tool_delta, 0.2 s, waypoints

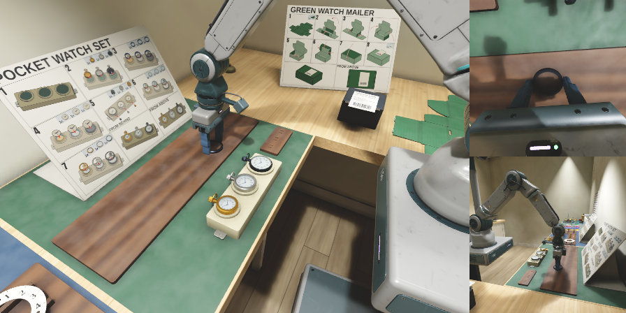R -53 447 595, 0 100 0, -46 0 -89, 56. Base. Camera 468, 1 64 77, 100 -2 0

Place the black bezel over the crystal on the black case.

R500500498500500500495 B500500500
